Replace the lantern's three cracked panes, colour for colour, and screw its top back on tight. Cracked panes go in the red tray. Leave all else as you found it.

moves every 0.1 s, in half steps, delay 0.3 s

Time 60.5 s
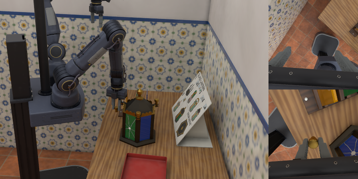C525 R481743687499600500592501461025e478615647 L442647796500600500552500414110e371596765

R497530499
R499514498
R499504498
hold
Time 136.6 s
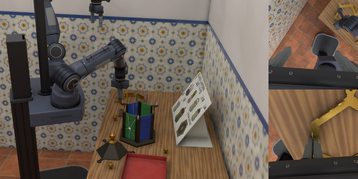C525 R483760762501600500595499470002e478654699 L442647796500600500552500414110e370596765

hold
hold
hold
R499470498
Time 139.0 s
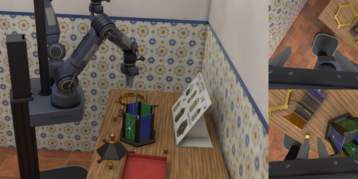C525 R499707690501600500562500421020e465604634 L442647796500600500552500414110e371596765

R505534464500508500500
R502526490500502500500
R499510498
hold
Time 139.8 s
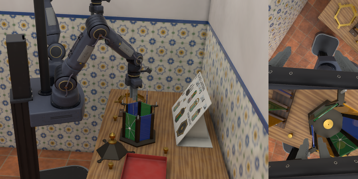C525 R505712667500600500546500411023e461604625 L442647796500600500552500414110e371596765

R499544498
R497524499
R497508499
hold
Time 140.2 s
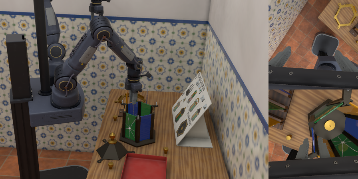C525 R505720667500600500546500411023e466606627 L442647796500600500552500414110e371596765

R497498499500500500477
hold
hold
hold
hold
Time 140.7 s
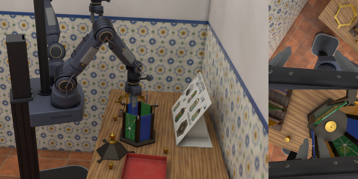C525 R505723667500600500546500411023e468607628 L442647796500600500552500414110e370596765

hold
hold
hold
R499470498
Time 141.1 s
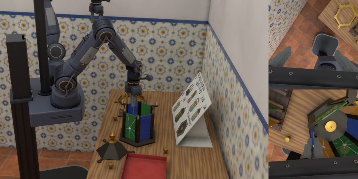C525 R504723667500600500546500411003e468607628 L442647796500600500552500414110e371596765

R499436498
R500408500
R498398501
R498396501
R499398498
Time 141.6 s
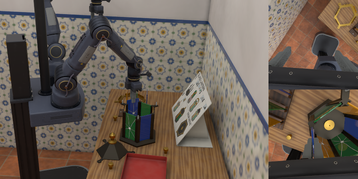C525 R504715667500600500546500411003e464605626 L442647796500600500552500414110e371596765

R499396498
R499398494500502500500
R501412470500510500500
R503438438500518500500
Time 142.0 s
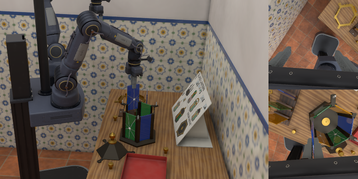C525 R505693667500600500546500411003e452599623 L442647796500600500552500414110e371596765

R506462403500530500500
R506478381500538500500
R509488369501542497500
R509494369505542496500
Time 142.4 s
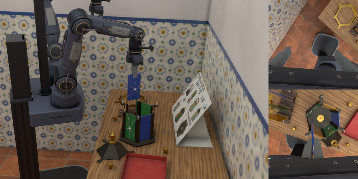C525 R505677659500600500537500407003e442597619 L442647796500600500552500414110e371596765

R509502369512542492500
R509514373518540487500
R513530380526538481500
R514544387532538480500
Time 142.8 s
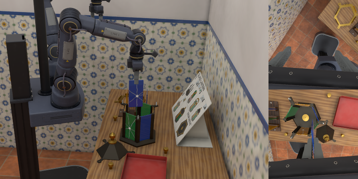C525 R508675632502600503508503400003e433596616 L442647796500600500552500414110e371596765

R513560395539536479500
R514570402542532477500
R512578407544528476500
R513584409544528476500e578554433
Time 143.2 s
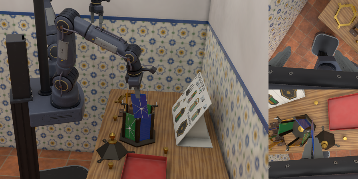C525 R511683607518596522482525405003e431596615 L442647796500600500552500414110e371596765

R513588413545526478500
R511584417547522482500
R511584417545520487500
R509584418542520491500
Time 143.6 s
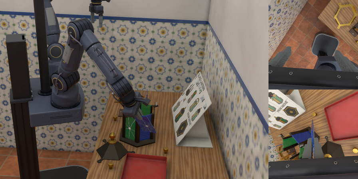C525 R515700587539580545470557424003e445603607 L442647796500600500552500414110e371596765

R507590428535516494500
R506588444526512498500
R504578467515508499500
R501558488508504498500
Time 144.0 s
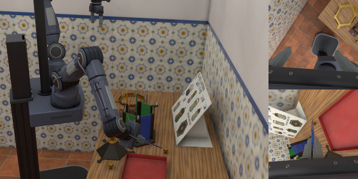C525 R517718569553560560466580450003e458626586 L442646796500600500552500414110e371596765

R498530501
hold
R499498503
hold
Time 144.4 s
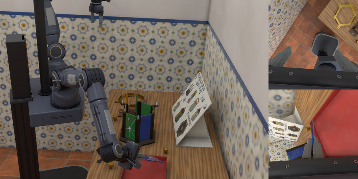C525 R518733563556553563465585460003e460645576 L442646796500600500552500414110e371596765

R499500503
R498516505500498500500
R498534505500496500500
R500540504
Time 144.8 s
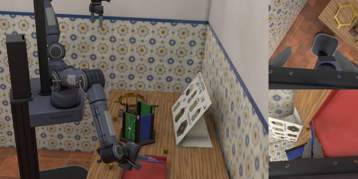C525 R518733563556553563465585460003e460646575 L442646796500600500552500414110e371596765

R499534503502498499540
R498518501500500500540
R498504501500500500540
R498496501500500500540
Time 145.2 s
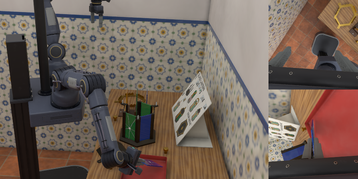C525 R518740564555553564465585459003e462651574 L442646796500600500552500414110e371596765

R498498501500500500540
R498498501500500500540
R498498501500500500540
R496498502500500500540
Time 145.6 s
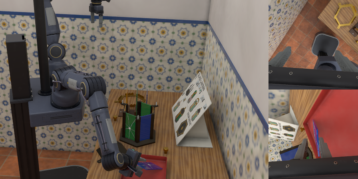C525 R518742564555553565465585460035e462654573 L442646796500600500552500414110e371596765

R496498502500500500540
hold
R498496501
hold
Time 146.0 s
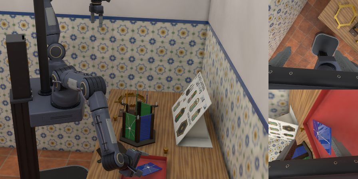C525 R518742564555553565465585460092e462654573 L442646796500600500552500414110e371596765

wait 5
R499496503
hold
hold
hold
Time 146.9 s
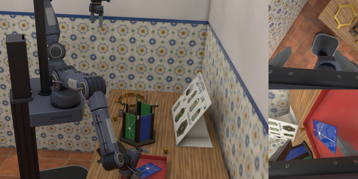C525 R518742564555553565465585460110e462654573 L442646796500600500552500414110e371596765

R495512498
R490522494
R483510484
R477482476
R480442481
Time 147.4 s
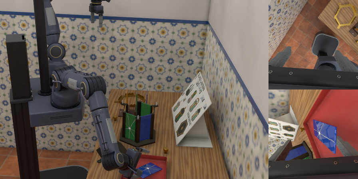C525 R518743564555553565465585460110e462654573 L442646796500600500552500414110e371596765

R492408497496500500497
R500396527485494501500
R503404556471486501491
R507430588459476498500
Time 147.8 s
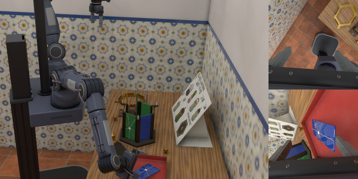C525 R515740560555553565465585460110e460653572 L442646796500600500552500414110e371596765

R506456608450470498494
R507466619445462502500
R506466622444458508494
R505466620445456511500
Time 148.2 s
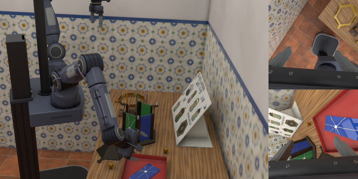C525 R515721570550565558470575442101e458629584 L442647796500600500552500414110e371596765

R504466618446456513494
R504468618448452517500
R506470617453450518494
R507474619458448518500
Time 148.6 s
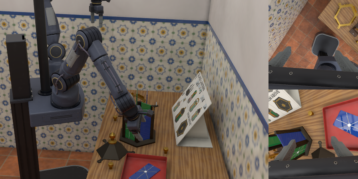C525 R517715595533586540490545411089e454608604 L442647796500600500552500414110e371596765

R507476619464448518494
R508480621472448516500
R510484624479446512494
R510490629488446508500
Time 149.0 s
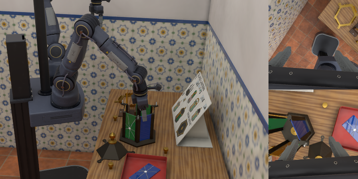C525 R518709620512598515521512403077e451601618 L442647796500600500552500414110e371596765

R510494629495446504494
R512498630498446501500
R513502632500446500494
R513506632500446500500
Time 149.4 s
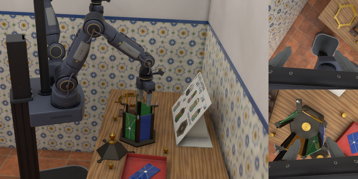C525 R520705646501600500556500417065e458601628 L442647796500600500552500414110e371596765

R514508629500448500493
R514510633502446499500
R513510632502446499495
R512508625502448499500
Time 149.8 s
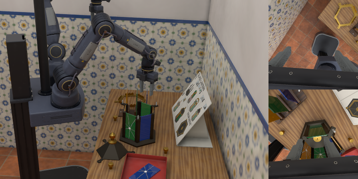C525 R523706674500600499583500445053e467605639 L442647796500600500552500414110e370596765

R511510613500454500500
R506524575502468499500
R502536532502486499500
R501526506502496499500
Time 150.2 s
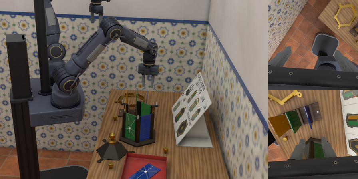C525 R526708701500600499598500480041e476613653 L442647796500600500552500414110e370596765

hold
hold
R498498496
hold
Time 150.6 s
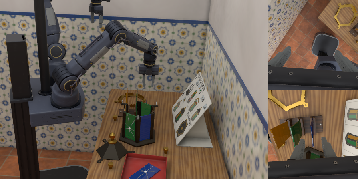C525 R527714712500600499600500495041e480619660 L442647796500600500552500414110e370596765

hold
R498500496
R499500494
hold
hold
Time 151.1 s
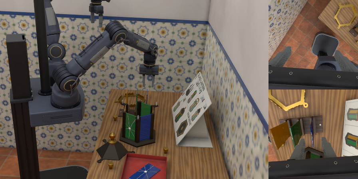C525 R527714712500600500600500495041e480619660 L442647796500600500552500414110e370596765

hold
R496522497500500500482
R496544495500500500481
R496554495
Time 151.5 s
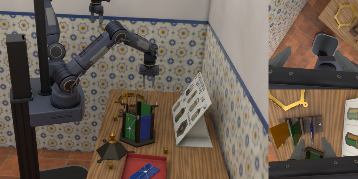C525 R527714711500600500600500495041e480618660 L442647796500600500552500414110e370596765

R496546497
R496542497
R499538498
R499522498
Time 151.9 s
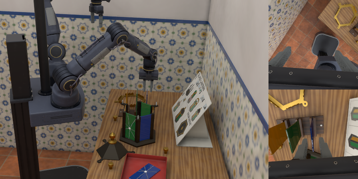C525 R526723711500600500600500495022e482621661 L442647796500600500552500414110e370596765

R499506498
hold
R499498498500500500478
hold
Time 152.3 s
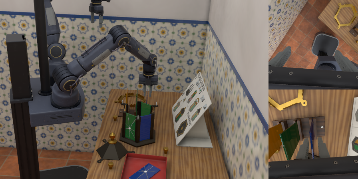C525 R526729711500600500600500495022e484625663 L442647796500600500552500414110e370596765

hold
hold
hold
hold
hold
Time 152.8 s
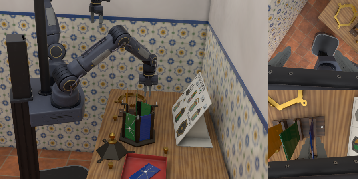C525 R526729711500600499600500495007e484625663 L442647796500600500552500414110e370596765

hold
R497472499
R496446497
R495428494502504499500
R490426480500512500500
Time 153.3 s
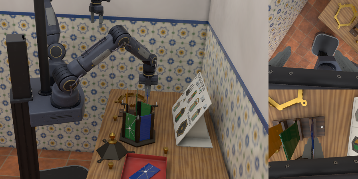C525 R526729711500600499600500495004e484625663 L442647796500600500552500414110e370596765

R475424454500530500500
R463424429500548500500
R455420413500560500500
R453422409501562502500
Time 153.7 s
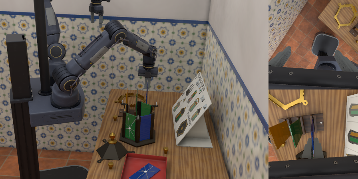C525 R525714708500600500599500489004e480618659 L442647796500600500552500414110e370596765

R453422407501562502500
R453422409499562503500
R454422411498562501500
R455426413500560500500
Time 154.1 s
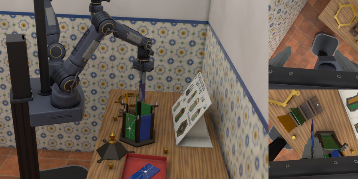C525 R516698690500600500586500449004e466604646 L442647796500600500552500414110e370596765

R462450427500550500500
R473478444498538501500
R485510469498520501500
R494528487
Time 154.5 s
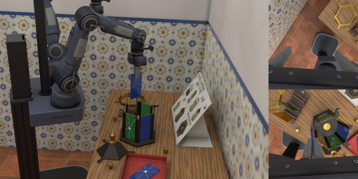C525 R507683672500600501557500418004e449596632 L442647796500600500552500414110e371596765

R499524498
R497508499500500500500
R497498499
hold
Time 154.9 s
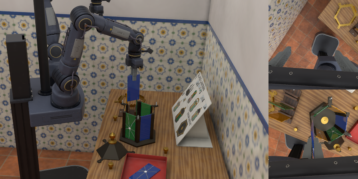C525 R505685667500600500546500411004e444595628 L442647796500600500552500414110e371596765

hold
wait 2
R498500501
hold
hold
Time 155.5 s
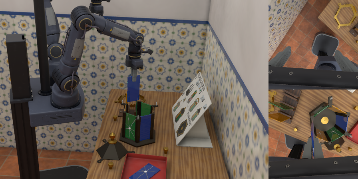C525 R505686667500600500546500411004e445595628 L442647796500600500552500414110e371596765

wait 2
R496502497
R496506495
R497508495
R498508496
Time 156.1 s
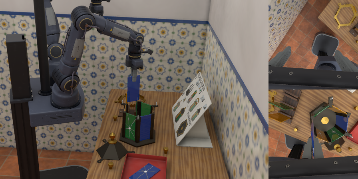C525 R505686667500600500546500411004e445595628 L442647796500600500552500414110e371596765

R497510499
R497510499
hold
hold
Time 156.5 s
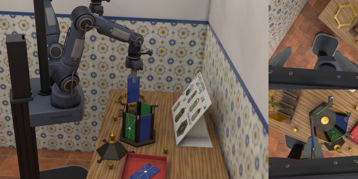C525 R504688667500600500546500411004e445596628 L442647796500600500552500414110e371596765

hold
R498522501
R498548501
R499564498
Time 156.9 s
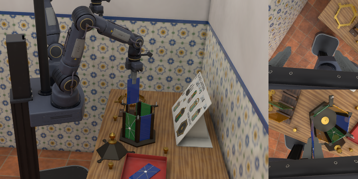C525 R504689667500600500546500411004e446596628 L442647796500600500552500414110e371596765

R499566498
R497568499
R497568499
R497566499
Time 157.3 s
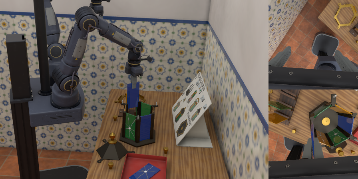C525 R504698667500600500546500411004e450597631 L442647796500600500552500414110e371596765

R499566498
R497562499
R499556498
R498540501
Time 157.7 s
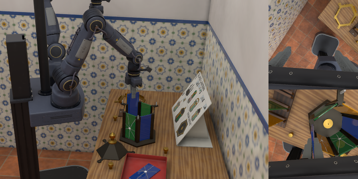C525 R504712667500600500546500411004e457600635 L442647796500600500552500414110e371596765

R497526499
R499512498
hold
hold
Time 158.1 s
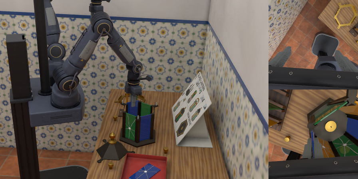C525 R504724667500600500546500411004e465604640 L442647796500600500552500414110e371596765

hold
R497500499500500500519
hold
hold
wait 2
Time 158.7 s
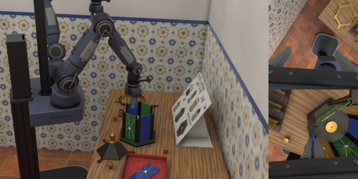C525 R504726667500600500546500411004e466604640 L442647796500600500552500414110e370596765

hold
hold
hold
R500472500
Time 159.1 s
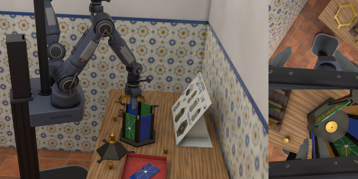C525 R504726667500600500546500411023e466605641 L442647796500600500552500414110e371596765

R499446498500498500500
R494436492500486500500
R488444484500470500500
R480458472500448500500
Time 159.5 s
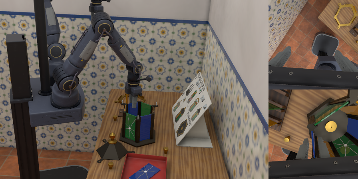C525 R505723667500600500546500411023e465604640 L442647796500600500552500414110e371596765

R474472461500428500500
R469478455500416500500
R469480455500416500500
R470482457500420500500
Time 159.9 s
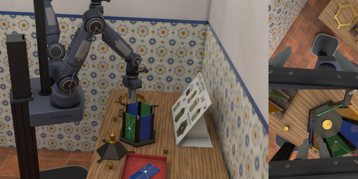C525 R502712663500600500569500428023e456599632 L442647796500600500552500414110e371596765

R474486461500426500500
R482508473500450500500
R491528487500476500500
R496524495
